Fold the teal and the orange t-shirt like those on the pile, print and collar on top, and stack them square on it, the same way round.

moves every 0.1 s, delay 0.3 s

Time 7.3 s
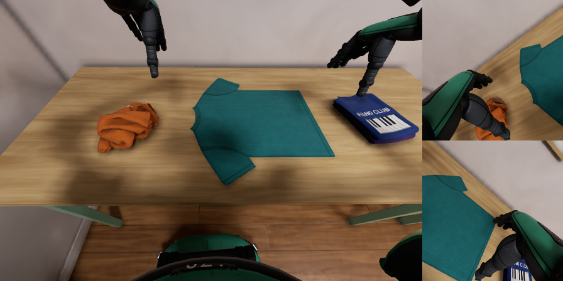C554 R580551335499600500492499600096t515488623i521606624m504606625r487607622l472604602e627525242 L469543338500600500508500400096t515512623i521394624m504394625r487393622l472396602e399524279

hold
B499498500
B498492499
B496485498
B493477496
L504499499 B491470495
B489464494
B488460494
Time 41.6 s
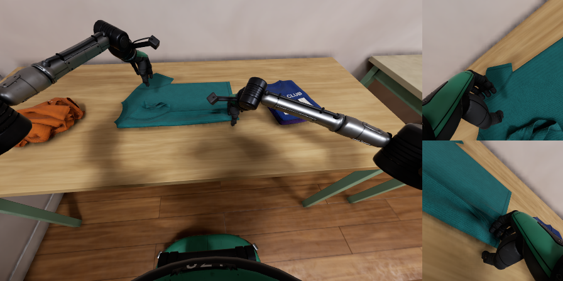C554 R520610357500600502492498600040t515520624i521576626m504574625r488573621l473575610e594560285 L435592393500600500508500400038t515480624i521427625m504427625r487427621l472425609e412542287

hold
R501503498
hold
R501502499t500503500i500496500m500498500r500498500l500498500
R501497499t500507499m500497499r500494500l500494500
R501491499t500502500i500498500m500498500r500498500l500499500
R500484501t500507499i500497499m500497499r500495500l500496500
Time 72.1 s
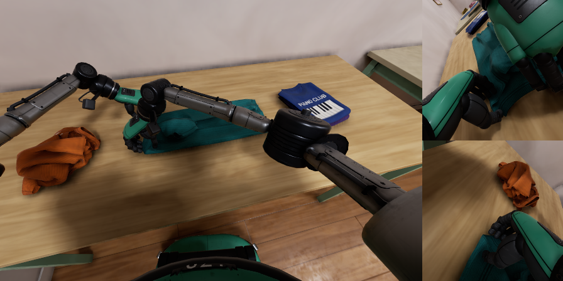C554 R445610323508600502403508478034t515522625i521571625m504570624r487572622l472574609e540561296 L437611356508600502403509478035t515478624i521429625m504428625r488428622l473426609e397556272

R507503501t500504500i500495500r500495500l500495500 L507502501t500496500i500505500m500504500r500505500l500505500
R506503502t500505500i500495500m500496501r500495500l500495500 L506502501t500496500i500505500m500504500r500505500l500505500
R506502502t500505500i500495500m500496501r500495500l500495500 L505502501i500505500m500504500r500505500l500505500
R506502502i500494500m500496501r500495500l501495500 L505502501t500496500i500505500m500504500r500505500l500505500
R505503501t500504500i500494500m500496500r500495500l501495500 L504502501t500496500i500505500m500504501r500505500l500505500
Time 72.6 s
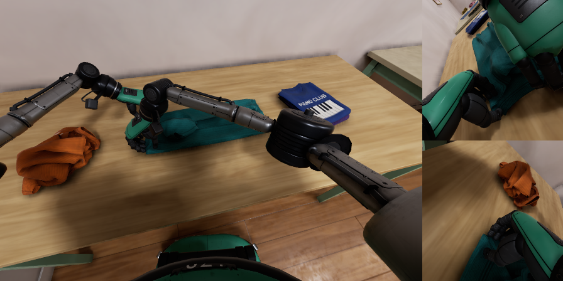C554 R447610323508600502403508478023t515528624i521566626m504566625r487566622l472568609e542561296 L439611357508600502403508478026t515475624i521435625m504433625r488435622l472433609e398557273

R504503501t500505500i500494500m500495500r500495500l500495500 L504502501t500495500i500505500m500504501r500505500l500505500
Ri500494500m500495500r500495500l500495500 Lt500495500i500505500m500504500r500505500l500505500e500498502
Rt501505500i500494500r500495500l500495500 L502502501t500495500i500505500m500505500r500505500l500505500
R502503501t501506500i500493500m500495500r500495500l500495500 Lt500494500i500505500m500505500r500505500l500505500
Rt501507500i500493499m500495500r500495500l500495500 Lt500494500i500506500r500506500l500505500
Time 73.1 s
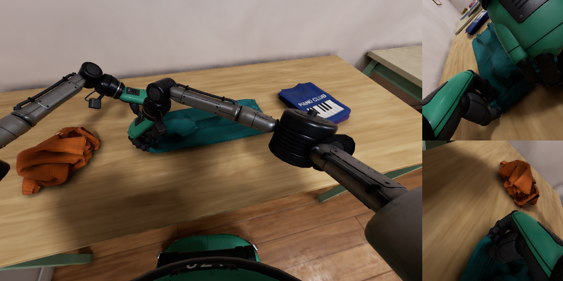C554 R449610323508600502403508478009t514534625i521557626m504559625r487558622l472560609e544561297 L441611357508600502403509478015t515471624i521442625m504440625r488442622l472441609e399557273

R502503501t500508499i500493498m500494500r500495500l500495500 Lt500494500i500506499m500505500r500506500l500505500
Rt500504499i500496499m500494500r500494500l500495500 Lt500493499i500507498m500506499r500505500l501505500
Rm500493499 Lt500497499m500506499
Rt502514496i499492498m500496498 Lm500506499
Rt504532487i498484493m501493495 Li499501500m500506500l500501500
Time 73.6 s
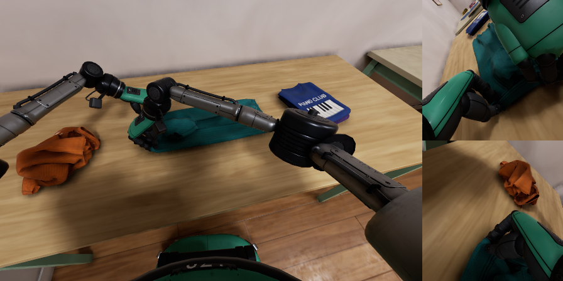C554 R449610323508600502403508478003t514536626i522552626m504555626r487550622l472552609e544561297 L441611357509600502403509478005t515467625i522448626m504445626r487451622l472448609e398556274

Rt507546475i496476488m501489493 Lt500488497i499504499m501502499
R501503501500500500500t508549470i494474486m501488493 Lt502470489i498513494m501506496
Rt508546472i492477488 Lt505456478i497522489m501511493
Ri494474486 Lt506455473i497525486m501513492
Rm500486493 Lt506456473
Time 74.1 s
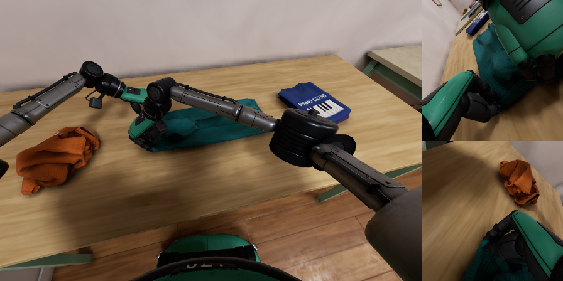C554 R449610323508600502403509478000t513540625i525550625m504553625r487547622l472549609e544561297 L442611357509600502403509478001t516466625i521450626m504449626r488453622l472451609e398556274

Rt509545472 Lt506456473i496527486
Lm502512494
hold
hold
R501499500 L500500500
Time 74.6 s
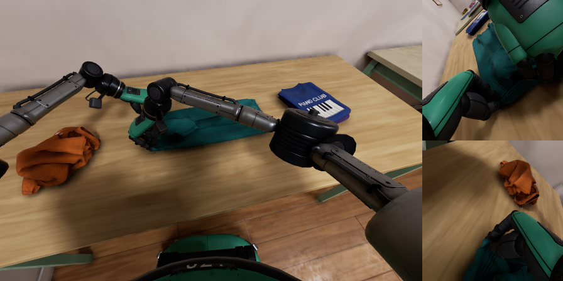C554 R449610323508600502403508478000t513541625i522551626m506553626r487547622l472549609e544561297 L441611357509600502403509478000t516462624i522448626m503451625r488453622l472451609e398556274

R502495500500500501500 L501496500499500502500
R503491501499500502500e508496503 L501491500499500503500
R504487501499500503500 L503487500499500503500
R505484501499500503500 L504485501499500503500m500513492
R506483501499500503500 L505484501500500503500
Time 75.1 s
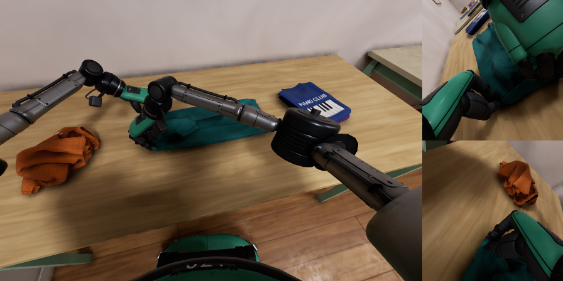C554 R450609323507600502403508478000t513541625i522551626m506554626r487547622l472549609e545561296 L442610357507600501403507478000t517462624i522449626m506450626r488453622l472451609e399555273

R506483501499500504500 L507483502500500503500
R508483501499500504500 L507483502499500503500i496528485
R509483502499500504500 L509483502499501503500m503511494
R511484503499500504500 L510484502499501503500
R512484502499500503500 L512484503499500503500
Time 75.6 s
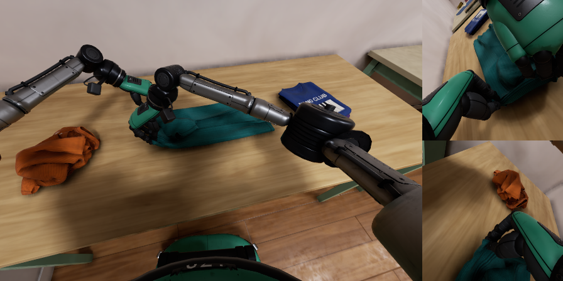C554 R452600324501600500402501478000t513541625i522551626m506554626r487547622l472549609e550559298 L444601358501600501402501478000t516462624i522448626m502452624r488453622l472451609e398552275

R514485503499500503500 L513484503500500503500
R515485504499500504500 L514484503500500502500e506489507
R516487503499500504500 L516486503499500502500
R516488503499500503500 L516487504499500502500t506456473
R516490504499500502500 L516489503500500502500
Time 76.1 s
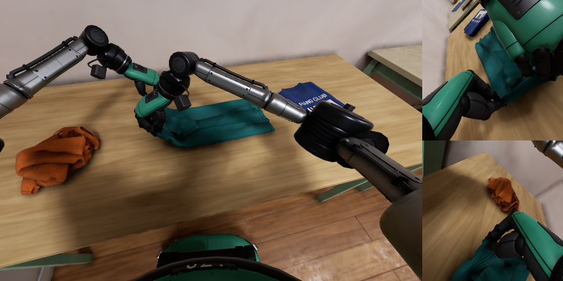C554 R459591325494600498403494478000t513541624i522551626m506554626r487547622l472549609e558559298 L450593359496600499402496479000t516462624i522448626m502452625r488453622l472451609e401548279

R515490504499500502500 L515490503500500502500
R514492503500500502500 L514490503
R513494503500500502500 L512492503500500501500
R510494503 L511494502
R506497502499500501500 L506497501
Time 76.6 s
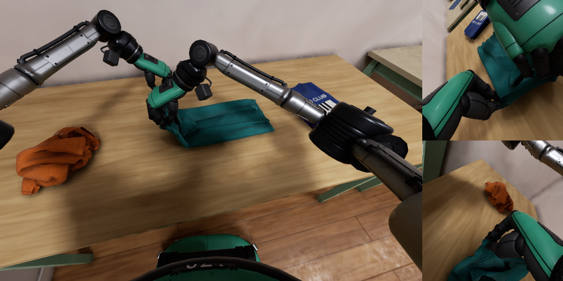C554 R467586327489599497403488478000t513541624i522551626m506554626r487547622l472549609e566559297 L458587361492600498403492479000t516462624i522448626m502452625r488453622l472451609e406544283

R502499500
R500500499500500500500
L500499500
hold
hold
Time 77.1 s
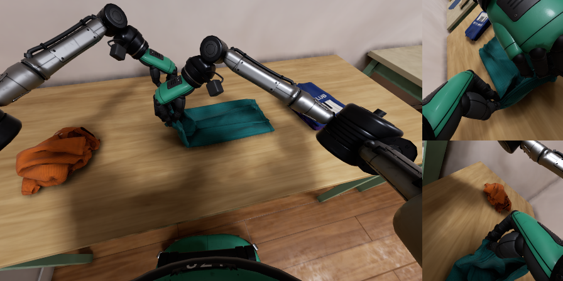C554 R470584328486599497403486478000t513541624i522551626m506554626r487547622l472549609e570559296 L462585362492600498403492478000t516462624i522448626m502452625r488453622l472451609e409543285

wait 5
B500498500
B502490500
B504476500
B506462500
B508452500
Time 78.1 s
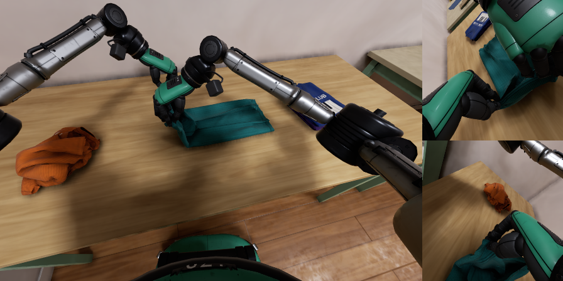C554 R470584328487599497403486478000t513541624i522551626m506554626r487547622l472549609e570559297 L462585362492600498403492479000t516462624i522448626m502452625r488453622l472451609e409543285

B510444499
L501500500500500501500 B510441499
B510441500
B509446500
B508453500
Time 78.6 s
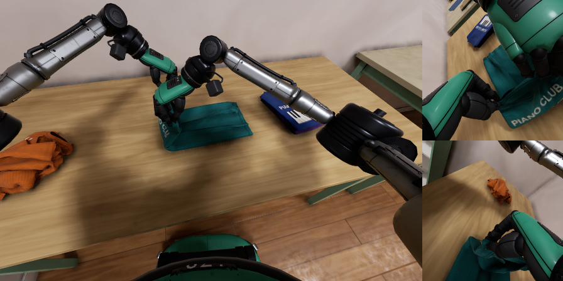C554 R470584328487599497403486478000t513541624i522551626m506554626r487547622l472549609e566559296 L462585362492600498403492478000t516462624i522448626m502452625r488453622l472451609e406543284

B506463500
B505475500
B502489500
hold
hold
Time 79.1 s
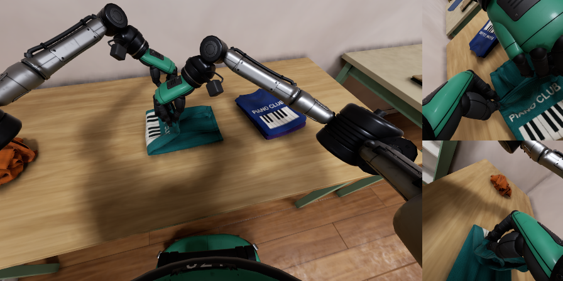C554 R470584328486599497403486478000t513541624i522551626m506554626r487547622l472549609e567559296 L461585362491600498403491479000t516462624i522448626m502452625r488453622l472451609e407543285

hold
hold
hold
hold
hold
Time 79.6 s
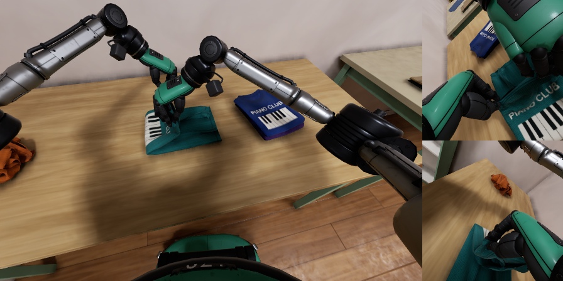C554 R470584328487599497403486478000t513541624i522551626m506554626r487547622l472549609e570559297 L462585362491600498403491478000t516462624i522448626m502452625r488453622l472451609e410543285

hold
hold
hold
R504500501500500501500 L504500501500500501500
R508501501500500502500 L507501501
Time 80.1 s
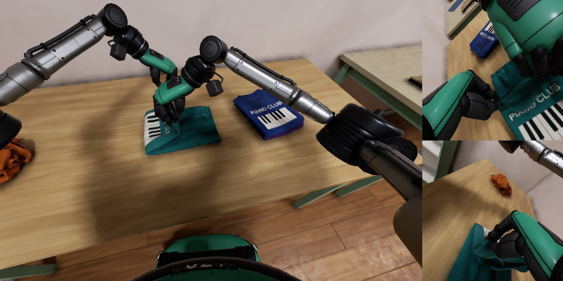C554 R470584328487599497403486478000t513541624i522551626m506554626r487547622l472549609e570559297 L462585362491600498403491478000t516462624i522448626m502452625r488453622l472451609e409543285

R511502502500500503500 L510502502499500502500
R512503502499500503500 L512503502499500503500
R514505503499500503500 L514504502
R516506503499500503500 L514505503500500502500
R516507503499500503500 L515507503500500503500
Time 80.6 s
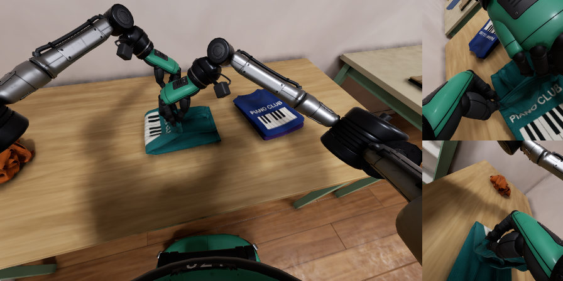C554 R473585329483599497404483478000t513541624i522551626m506554626r487547622l472549609e572560295 L465586363489599497403489479000t516462624i522448626m502452625r488453622l472451609e411542286

R516508503499500504500 L516507503500500503500
R517508503499500504500 L516509503
R516510503499500503500 L516509503499500502500
R515511503500500503500 L515510503
R515512503500500503500 L514511503500500502500
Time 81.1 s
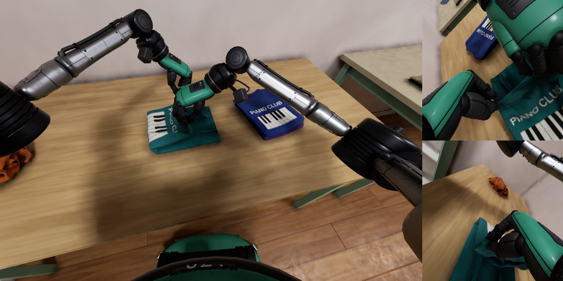C554 R482588331477597495405476479000t513541624i522551626m506554626r487547622l472549609e579564291 L472589365484599497404484479000t516462624i522448626m502452625r488453622l472451609e418543290

R515513502499500503500 L513513502
R514513502499500503500 L513514502500500501500
R512514502500500502500 L512514501500500501500
R511515501500500502500 L511514501
R510514501499500502500 L509513502500500501500
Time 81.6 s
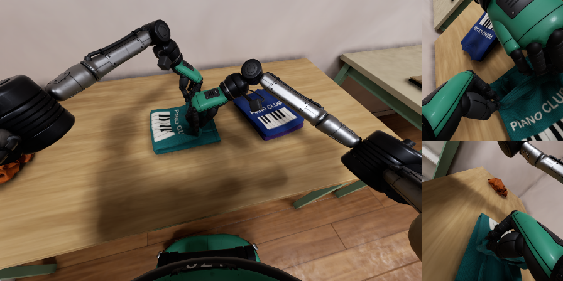C554 R489595332471595493407470479000t513541624i522551626m506554626r487547622l472549609e584568287 L480595366482598496404481479000t516462624i522448626m502452625r488453622l472451609e427544292

R509513501499500502500 L509512501
R507511501 L507511501
R505509500500500501500 L505509500
R503505500 L503505500
Re502497501 L501501500
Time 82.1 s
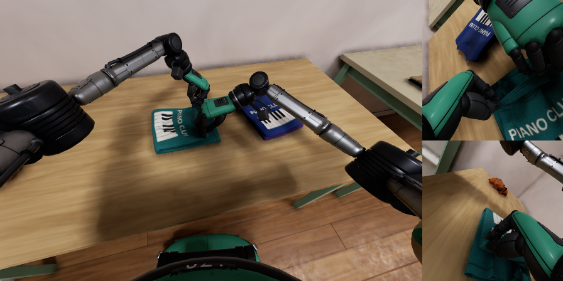C554 R495602333467594493408466479000t513541624i522551626m506554626r487547622l472549609e587571283 L486603367480598495404480479000t516462624i522448626m502452625r488453622l472451609e434546293

hold
hold
hold
hold
hold
